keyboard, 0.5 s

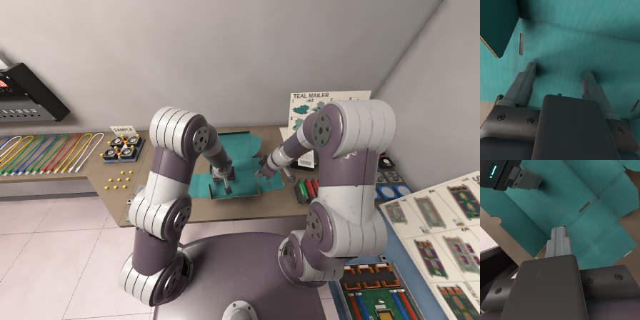R 82 599 386, -39 91 15, 48 6 87, 0. L -73 676 397, -2 98 20, 99 0 11, 70. Base. Head -5 52. Camera 1544, 0 79 62, 100 0 0

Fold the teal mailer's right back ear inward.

R> d46 f9 w75 i10 j4
